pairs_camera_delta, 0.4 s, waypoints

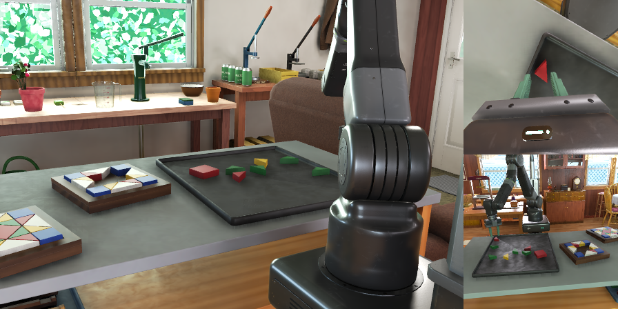R 318 41 1253, -3 96 26, -53 21 -82, 41. Base. Camera 1278, 2 -96 -26

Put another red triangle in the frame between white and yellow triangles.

position x=-1 y=+21 z=+5 rotation rx=+0.0 ry=+0.5 rz=+0.1
